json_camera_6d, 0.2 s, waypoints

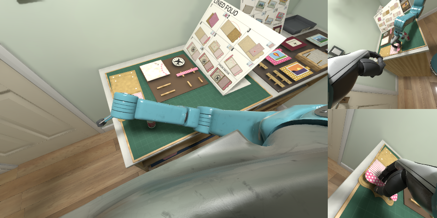R -161 8 560, -2 50 86, -33 -82 47, 22, tips 15 27 124, 21 64 125, 4 65 125. L -436 56 240, 0 50 87, -51 75 -43, 0, tips 32 -78 94, 29 -110 121, 5 -40 64. Base. Camera 531, 0 -50 -86
{"right": {"position": [-0.161, 0.008, 0.560], "rotation": [-0.943, 0.277, -0.184, -0.332, -0.818, 0.470], "gripper": 0.022, "thumb": [0.015, 0.027, 0.124], "index": [0.021, 0.064, 0.125], "middle": [0.004, 0.065, 0.125]}, "left": {"position": [-0.436, 0.056, 0.240], "rotation": [0.862, 0.437, -0.257, -0.506, 0.747, -0.430], "gripper": 0.000, "thumb": [0.032, -0.078, 0.094], "index": [0.029, -0.110, 0.121], "middle": [0.005, -0.040, 0.064]}, "base": [0.000, 0.000, 0.000]}

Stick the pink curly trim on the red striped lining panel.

{"right": {"position": [-0.161, 0.012, 0.563], "rotation": [-0.946, 0.282, -0.158, -0.323, -0.816, 0.479], "gripper": 0.020, "thumb": [0.016, 0.028, 0.124], "index": [0.021, 0.063, 0.125], "middle": [0.004, 0.064, 0.125]}, "left": {"position": [-0.436, 0.056, 0.240], "rotation": [0.862, 0.437, -0.257, -0.506, 0.747, -0.430], "gripper": 0.000, "thumb": [0.032, -0.078, 0.094], "index": [0.029, -0.110, 0.121], "middle": [0.005, -0.040, 0.064]}, "base": [0.000, 0.000, 0.000]}
